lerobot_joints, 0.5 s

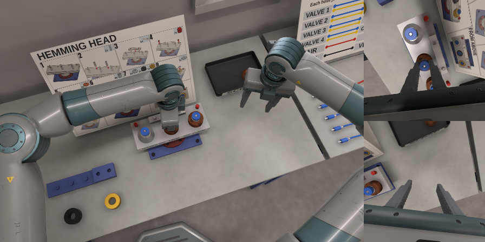R joints 115 65 -102 107 -77 98 -112, 538 -417 183, 0 0 -100, -43 -90 0, 70. L joints 107 -2 -97 83 108 -85 164, 557 -141 149, 0 0 -100, 99 -15 0, 27. Torso joints 641. Base. Camera 233 -95 959, 37 -9 -93, -24 -97 0
{"right_j1.pos": 115.5, "right_j2.pos": 64.8, "right_j3.pos": -101.6, "right_j4.pos": 106.8, "right_j5.pos": -76.6, "right_j6.pos": 97.7, "right_j7.pos": -112.5, "right_grip.pos": 54, "left_j1.pos": 107.1, "left_j2.pos": -1.9, "left_j3.pos": -96.7, "left_j4.pos": 82.8, "left_j5.pos": 107.6, "left_j6.pos": -84.9, "left_j7.pos": 164.1, "left_grip.pos": 21, "t1.pos": 640.8, "forward.pos": 0.0, "left.pos": 0.0, "turn_left.pos": 0.0}

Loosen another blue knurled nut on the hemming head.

{"right_j1.pos": 115.5, "right_j2.pos": 64.7, "right_j3.pos": -101.6, "right_j4.pos": 106.7, "right_j5.pos": -76.6, "right_j6.pos": 97.7, "right_j7.pos": -112.4, "right_grip.pos": 54, "left_j1.pos": 106.3, "left_j2.pos": -2.0, "left_j3.pos": -95.6, "left_j4.pos": 82.6, "left_j5.pos": 106.8, "left_j6.pos": -86.0, "left_j7.pos": 145.9, "left_grip.pos": 29, "t1.pos": 640.7, "forward.pos": 0.0, "left.pos": -0.1, "turn_left.pos": 0.0}
